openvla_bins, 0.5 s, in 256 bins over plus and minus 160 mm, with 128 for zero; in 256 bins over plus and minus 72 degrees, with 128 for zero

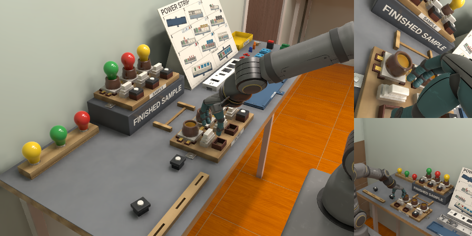R 93 21 882, 0 84 54, -48 -47 74, 45, tips 13 11 105, 20 68 106, 5 68 105. Base. Camera 578, 0 -84 -54

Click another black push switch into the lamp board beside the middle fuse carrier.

78 166 78 129 73 92 142 128 128 128 128 128 128 128 128 128 128 128 128
